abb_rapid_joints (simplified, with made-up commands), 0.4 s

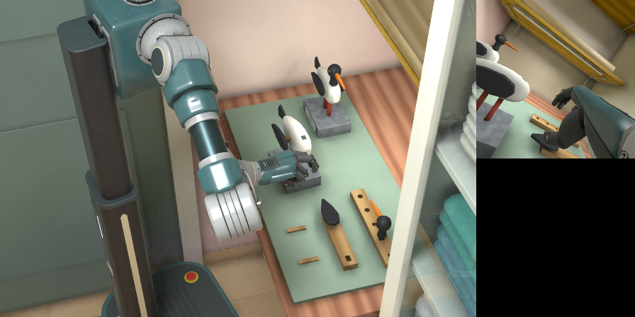R joints -19 66 -57 127 -70 -76 121, 320 -240 948, 64 -8 -76, 74 -20 64, 54, tips 15 13 124, 24 81 125, 6 82 125, -10 40 66, -21 39 60. Torso joints 852. Base. Camera -392 -1345 2290, 31 64 -70, 88 -47 -3
MoveAbsJ [-18.9,65.7,-57.1,126.8,-69.8,-76.3,120.9], v10, fine, tool0;
g_MoveTo 53.6;
Set_thumb [14.9,12.5,124.4];
Set_index [23.9,80.8,125.1];
Set_middle [6.2,81.5,124.9];
Set_ring [-9.8,39.8,66.1];
Set_little [-21.4,39.0,59.7];
Set_torso [852.1];
Set_base [0.0,0.0,0.0];

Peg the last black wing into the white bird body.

MoveAbsJ [-10.9,79.3,-50.7,128.1,-29.2,-56.4,113.7], v200, fine, tool0;
g_MoveTo 53.9;
Set_thumb [14.6,12.6,124.4];
Set_index [23.9,81.0,125.1];
Set_middle [6.2,81.6,124.9];
Set_ring [-9.9,39.9,65.6];
Set_little [-20.9,39.0,59.1];
